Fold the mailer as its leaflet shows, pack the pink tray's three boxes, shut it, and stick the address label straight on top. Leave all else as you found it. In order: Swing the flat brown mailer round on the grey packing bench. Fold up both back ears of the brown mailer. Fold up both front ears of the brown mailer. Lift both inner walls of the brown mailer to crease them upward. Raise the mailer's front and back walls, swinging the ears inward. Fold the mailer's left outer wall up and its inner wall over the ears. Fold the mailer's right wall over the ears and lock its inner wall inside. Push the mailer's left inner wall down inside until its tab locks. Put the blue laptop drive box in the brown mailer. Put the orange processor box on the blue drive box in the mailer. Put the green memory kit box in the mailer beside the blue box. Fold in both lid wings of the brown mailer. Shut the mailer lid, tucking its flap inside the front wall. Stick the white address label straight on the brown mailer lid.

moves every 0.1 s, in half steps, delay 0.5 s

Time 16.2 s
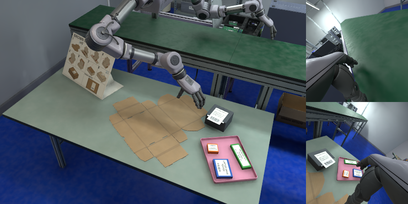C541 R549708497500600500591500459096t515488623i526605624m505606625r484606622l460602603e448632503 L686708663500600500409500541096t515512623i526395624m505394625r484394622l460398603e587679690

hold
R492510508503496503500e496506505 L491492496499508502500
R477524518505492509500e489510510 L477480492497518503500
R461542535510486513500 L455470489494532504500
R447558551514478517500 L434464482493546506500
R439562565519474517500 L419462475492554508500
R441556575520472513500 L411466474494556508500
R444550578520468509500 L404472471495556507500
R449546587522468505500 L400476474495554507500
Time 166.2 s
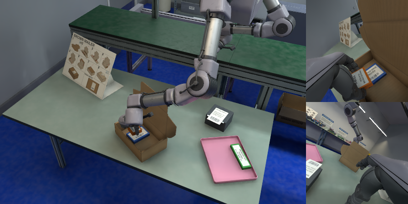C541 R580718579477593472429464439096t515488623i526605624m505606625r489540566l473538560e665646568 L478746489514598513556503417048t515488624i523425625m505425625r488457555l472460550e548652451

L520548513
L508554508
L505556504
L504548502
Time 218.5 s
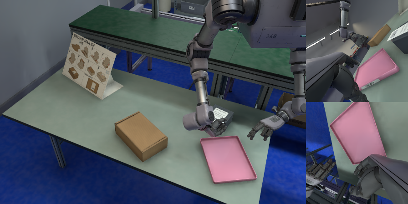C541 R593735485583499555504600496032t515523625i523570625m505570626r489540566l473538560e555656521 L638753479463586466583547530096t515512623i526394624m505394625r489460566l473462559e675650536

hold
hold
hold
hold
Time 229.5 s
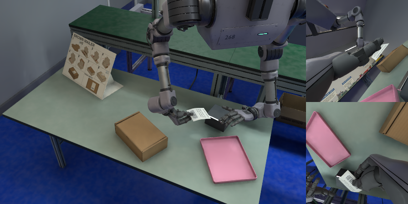C541 R544738500589511544490599496000t515541624i521553625m505550626r488543556l472540551e496638524 L590746492432559456556580521045t613454554i526394624m505394625r485401622l461399604e627660533

B493448529
B494454525
B495461521
B496469517
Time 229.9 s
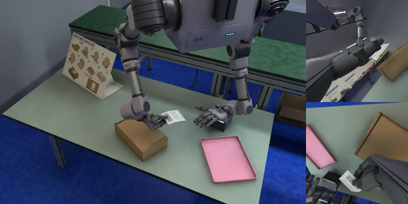C541 R513738493584511554491599494000t515541624i521553625m505550626r488543556l472540551e463638512 L559746489438559448553580528045t613454554i526394624m505394625r485401622l461399604e592660534

B496477513
B497485509
hold
hold
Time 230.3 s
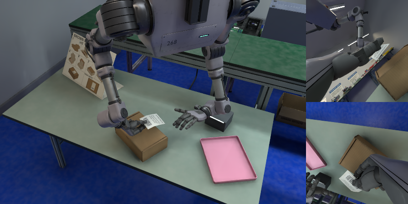C541 R490738485579511561492599494000t515541624i521553625m505550626r488543556l472540551e441638500 L536746485443559443551580532045t613454554i526394624m505394625r485401622l461399604e567660533

hold
hold
hold
hold
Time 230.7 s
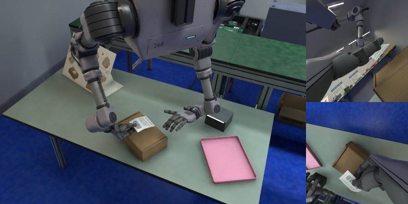C541 R481738481577511563492599493000t515541624i521553625m505550626r488543556l472540551e433638496 L527746483445559441549580534045t613454554i526394624m505394625r485401622l461399604e558660532

R506528511 L498500514501502503500
R512550518500502500500 L494500533504504506500
R510536513 L495498550505506509500
L491496561506506511500
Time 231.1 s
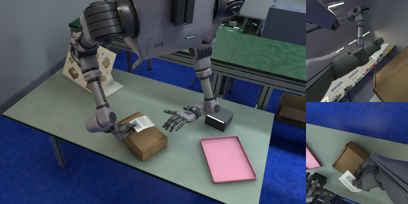C541 R482738481577511563492599493000t515541624i521553625m505550626r488543556l472540551e433638496 L528746483445559441550580534045t613454554i526394624m505394625r485401622l461399604e559660532

L492496553506504511500
L497496538505504509500
L498498519
hold
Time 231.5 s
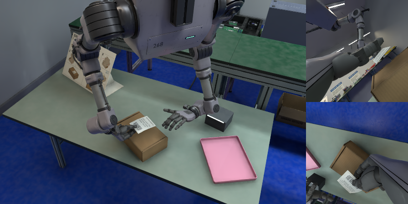C541 R483744483577510563492599494000t515541624i521553625m505550626r488543556l472540551e437643494 L527746488442558444548581534045t613454554i526394624m505394625r485401622l461399604e560659533

R500500500
hold
hold
hold
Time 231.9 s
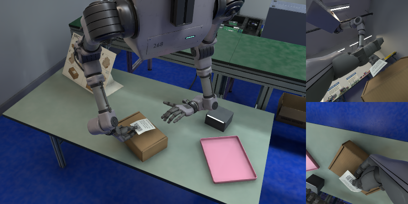C541 R483745483577510563492599494000t515541624i521553625m505550626r488543556l472540551e437642494 L525745498436556448543583536045t613454554i526394624m505394625r485401622l461399604e561659533

hold
L503500499
hold
hold
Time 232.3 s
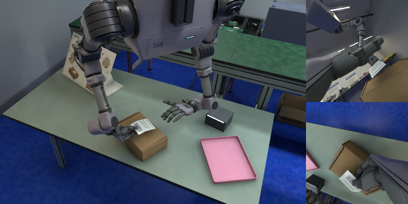C541 R483745483577511563492599494000t515541624i521553625m505550626r488543556l472540551e437642494 L525745498436556448543583536045t613454554i526394624m505394625r485401622l461399604e561660533

hold
R501504503496500500500 L492504509507500490500
R503508503491498500500 L482508516515500480500
R503510508489498500500 L474510524520500474500
R503512503487498501500 L474512524523500468500
